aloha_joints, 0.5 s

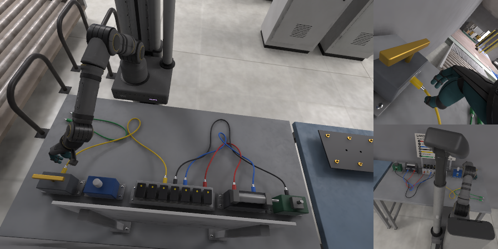R joints 8 39 2 84 -47 56 113, 566 -161 70, 14 0 -99, -1 -100 0, 29, tips 12 18 104, 20 60 105, 5 60 105. Torso joints 538. Base. Camera 805 241 825, -52 6 -85, -6 99 11
[0.144, 0.676, 0.035, 1.458, -0.819, 0.971, 1.978, 0.36, 0.012, 0.018, 0.104, 0.020, 0.060, 0.105, 0.005, 0.060, 0.105, 0.538, 0.000, 0.000, 0.000]

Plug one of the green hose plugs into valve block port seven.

[0.250, 0.459, 0.073, 1.685, -0.836, 0.830, 1.734, 0.37, 0.012, 0.018, 0.104, 0.019, 0.060, 0.105, 0.005, 0.060, 0.105, 0.538, 0.000, 0.000, 0.000]
